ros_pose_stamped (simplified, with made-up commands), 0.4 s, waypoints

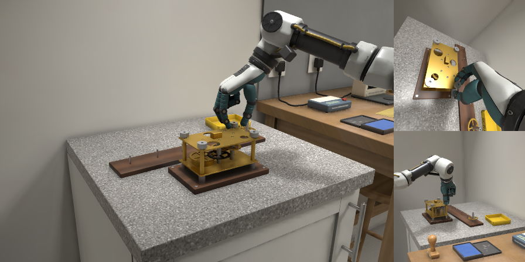R 501 -449 975, -1 -1 -100, 82 57 -2, 23, tips 13 28 124, 25 67 126, 6 65 125, -9 41 57, -22 41 52. Base. Camera 198 306 1227, 45 -83 -32, -88 -48 0
pose: {position: {x: 0.5009, y: -0.4490, z: 0.9746}, orientation: {x: -0.462, y: -0.887, z: 0.006, w: 0.005}}
gripper: {position: 0.0227}
thumb: {thumb_x: 0.0130, thumb_y: 0.0284, thumb_z: 0.1242}
index: {index_x: 0.0248, index_y: 0.0668, index_z: 0.1262}
middle: {middle_x: 0.0062, middle_y: 0.0655, middle_z: 0.1253}
ring: {ring_x: -0.0093, ring_y: 0.0410, ring_z: 0.0570}
little: {little_x: -0.0221, little_y: 0.0408, little_z: 0.0517}
base: {forward: 0.0000, left: 0.0000, turn_left: 0.000}

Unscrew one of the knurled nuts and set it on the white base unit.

pose: {position: {x: 0.5010, y: -0.4463, z: 0.9762}, orientation: {x: -0.777, y: -0.629, z: 0.001, w: 0.002}}
gripper: {position: 0.0225}
thumb: {thumb_x: 0.0128, thumb_y: 0.0276, thumb_z: 0.1242}
index: {index_x: 0.0247, index_y: 0.0667, index_z: 0.1261}
middle: {middle_x: 0.0061, middle_y: 0.0646, middle_z: 0.1250}
little: {little_x: -0.0213, little_y: 0.0410, little_z: 0.0514}
base: {forward: 0.0001, left: 0.0000, turn_left: 0.000}
